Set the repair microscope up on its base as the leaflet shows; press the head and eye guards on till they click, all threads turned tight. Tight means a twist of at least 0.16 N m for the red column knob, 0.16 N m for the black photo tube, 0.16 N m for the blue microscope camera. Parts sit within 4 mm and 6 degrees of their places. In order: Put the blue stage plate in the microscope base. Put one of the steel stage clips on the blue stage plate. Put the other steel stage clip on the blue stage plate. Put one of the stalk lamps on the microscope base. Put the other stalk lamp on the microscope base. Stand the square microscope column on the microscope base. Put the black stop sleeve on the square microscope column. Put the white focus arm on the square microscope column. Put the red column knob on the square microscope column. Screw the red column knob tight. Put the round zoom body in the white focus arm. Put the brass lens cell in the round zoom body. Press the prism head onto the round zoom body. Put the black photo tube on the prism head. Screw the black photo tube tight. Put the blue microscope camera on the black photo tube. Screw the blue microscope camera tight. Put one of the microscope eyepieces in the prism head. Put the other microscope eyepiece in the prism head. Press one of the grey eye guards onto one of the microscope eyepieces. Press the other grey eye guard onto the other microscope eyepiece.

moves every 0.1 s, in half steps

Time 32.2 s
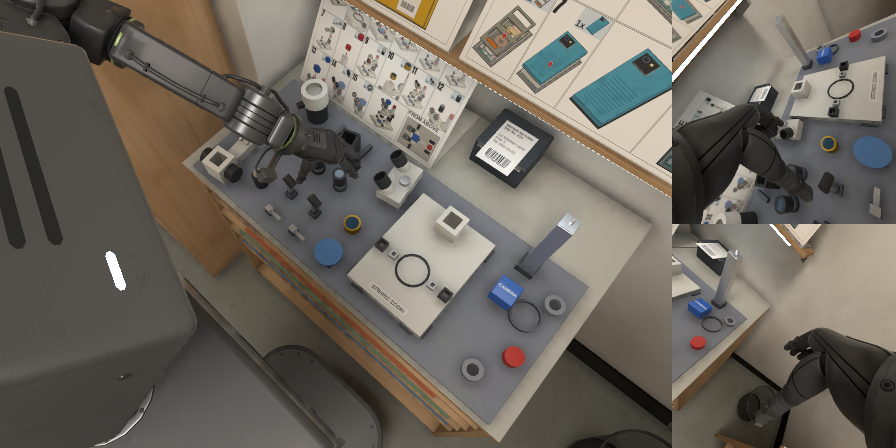C565 R587654244500600500568500573081t513490603i518589604m503590605r489590602l476588586e537607160 L488677357500600500401500488080t513510603i518411604m503410605r489410602l476412586e402595372

hold
hold
hold
hold
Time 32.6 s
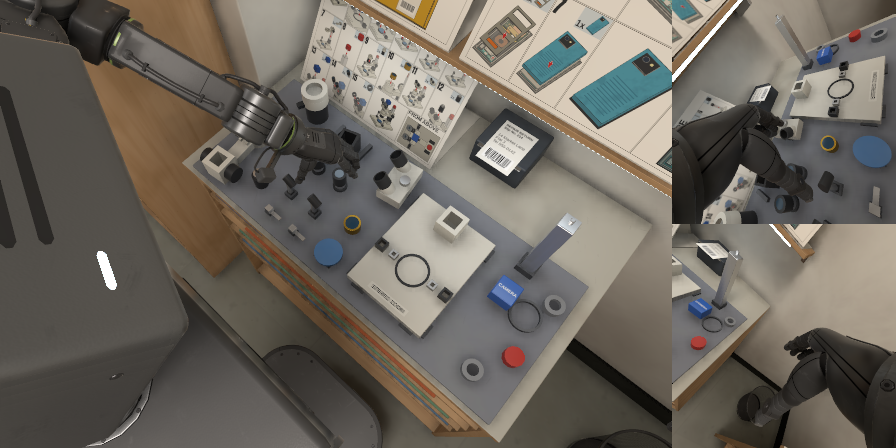C565 R587654244500600500568500573081t513490603i518589604m503590605r489590602l476588586e537607160 L488677357500600500401500488080t513510603i518411604m503410605r489410602l476412586e402595372

E512509
E539527
E571549
E593564
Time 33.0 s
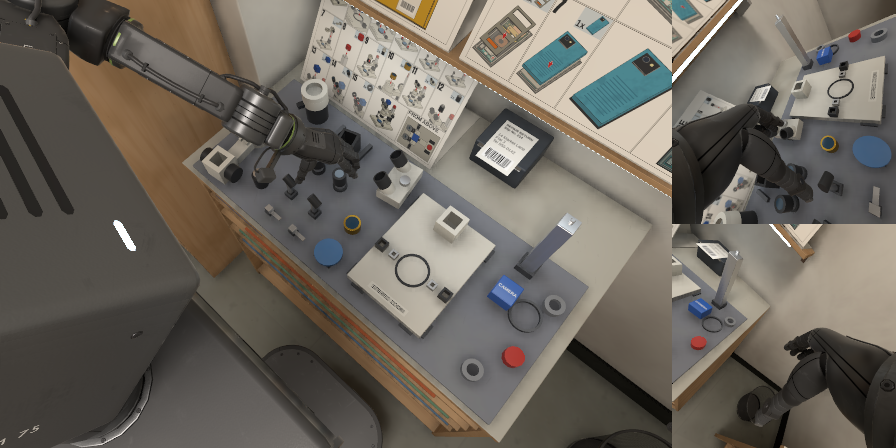C565 R587654244500600500568500573081t513490603i518589604m503590605r489590602l476588586e537607160 L488677357500600500401500488080t513510603i518411604m503410605r489410602l476412586e402595372

E596567
E577554
hold
hold
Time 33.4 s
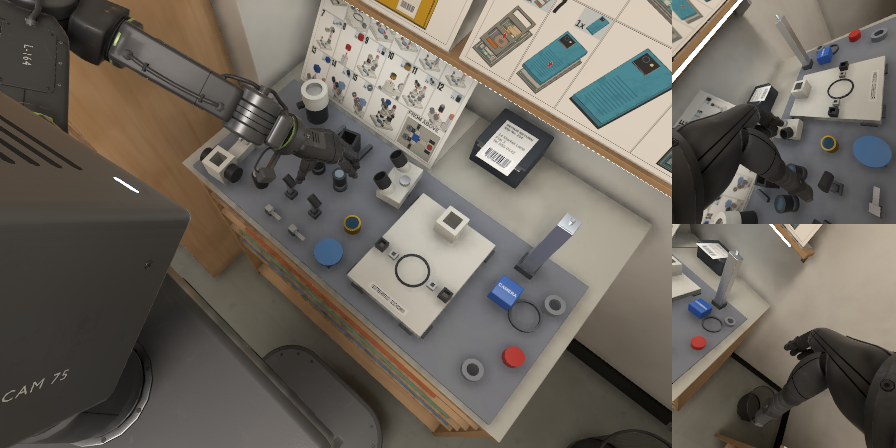C565 R587654244500600500568500573081t513490603i518589604m503590605r489590602l476588586e537607160 L488677357500600500401500488080t513510603i518411604m503410605r489410602l476412586e402595372

hold
hold
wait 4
R497502502
R494508509501496502500e505510504
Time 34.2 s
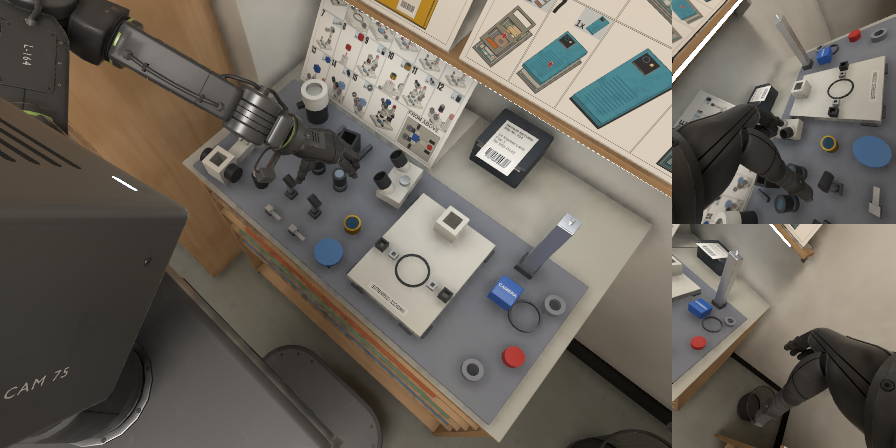C565 R587654244500600500568500573081t513490603i518589604m503590605r489590602l476588586e537607160 L488677357500600500401500488080t513510603i518411604m503410605r489410602l476412586e402595372

R488518519504494502500e506524510
R484526531506490506500e511532514
R478534541507486507500e515540521
R472540554507480507500e521544527
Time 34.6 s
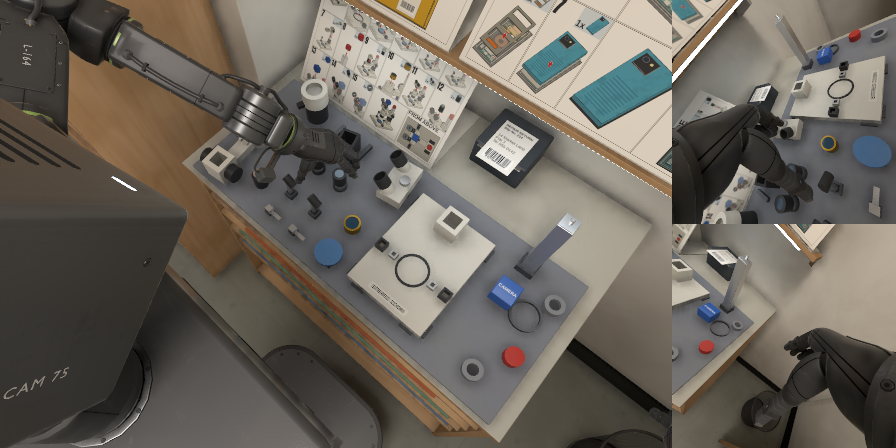C565 R585658249497600502564500577081t513490603i518589604m503590605r489590602l476588586e539612162 L488677357500600500401500488080t513510603i518411604m503410605r489410602l476412586e402595372

R468542566509476506500e526550535
R463544577509472506500e532550541
R455542584508468505500e536548548
R453540588507464503500e540544553
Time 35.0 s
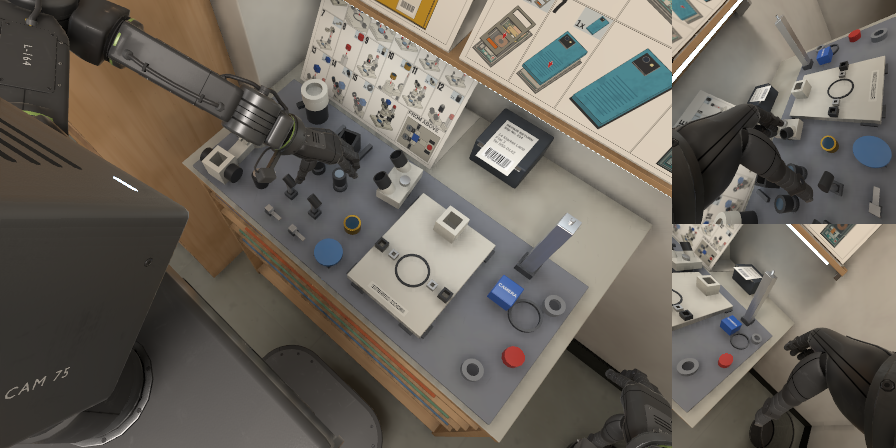C565 R579666261492600505552499585081t513490603i518589604m503590605r489590602l476588586e544620169 L488677357500600500401500488080t513510603i518411604m503410605r489410602l476412586e402595372

R450536587504462500500e543538558
R451534584503460498500e544532560
R452530579501460494500e544522560
R457526568500462493500e543512558
